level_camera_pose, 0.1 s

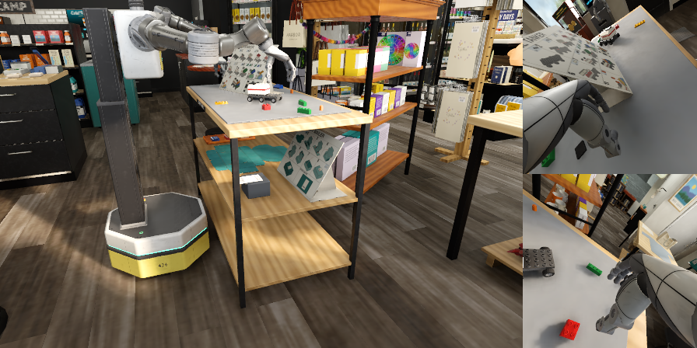R 74 177 1525, 0 100 0, 95 0 31, 81, tips 11 2 134, 25 100 136, 6 100 135, -11 100 131. L -278 244 2297, 0 100 -1, -68 1 74, 24, tips 15 -23 122, 17 -79 124, 7 -47 80, -11 -44 71. Base. Camera 1167, -1 38 92, 100 2 0
R519544631500600500595500531081t500500500i500500500m500500500r500500500 L431561824500600499432501574024t500500500i500500500m500500500r500500500 B500500500

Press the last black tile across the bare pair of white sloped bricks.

R518544631500600500595500531081 L443562833500600500425500566024
